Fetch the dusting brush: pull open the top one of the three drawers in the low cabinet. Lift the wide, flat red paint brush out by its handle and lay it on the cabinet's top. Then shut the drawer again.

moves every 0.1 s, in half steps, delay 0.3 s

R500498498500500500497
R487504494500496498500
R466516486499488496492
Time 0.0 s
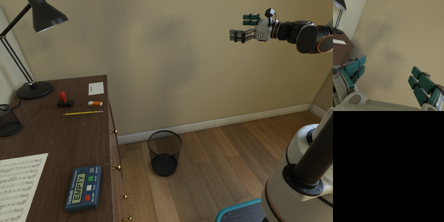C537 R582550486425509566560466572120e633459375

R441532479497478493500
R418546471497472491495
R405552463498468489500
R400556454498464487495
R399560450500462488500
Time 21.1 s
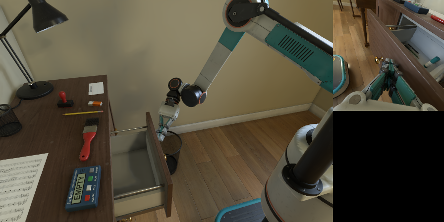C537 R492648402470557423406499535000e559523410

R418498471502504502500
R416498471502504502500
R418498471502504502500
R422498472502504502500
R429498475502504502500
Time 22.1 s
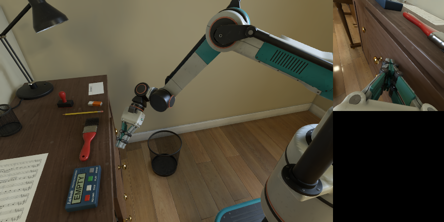C537 R453648391465557426408496540000e547533398

hold
hold
R495498495500504502523
R514492500
R543486510502502500540
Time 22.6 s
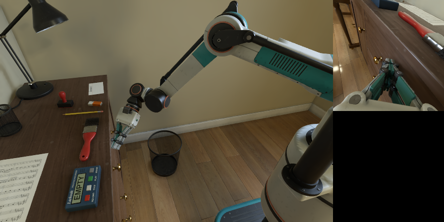C537 R449648390465557426408495539000e545535397

R577478522502502500540
R598474529500502500540
R602474530500500500540
R597476527500498498540
R577480522500498498535
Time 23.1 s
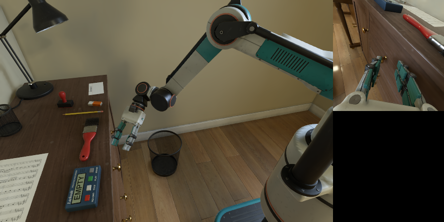C537 R460645393463557427409494541053e551525400

R556484514
R532492506
hold
hold
R502496500
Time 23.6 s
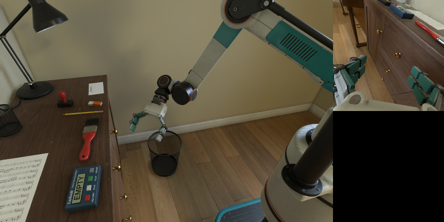C537 R481641399464557427409494541119e558517405

hold
hold
hold
hold
hold
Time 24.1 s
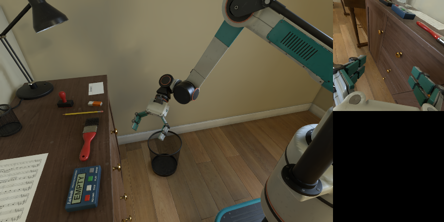C537 R481641399464558426409495540119e558517405

hold
hold
hold
hold
hold
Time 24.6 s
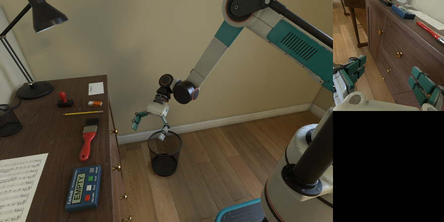C537 R481641399464558426409495540119e558517405

hold
hold
hold
hold
hold
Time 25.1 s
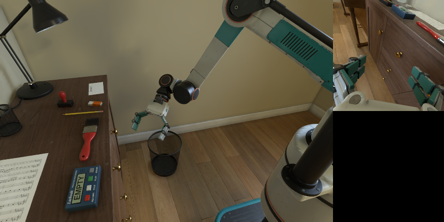C537 R481641399464558426409495540119e558517405

done
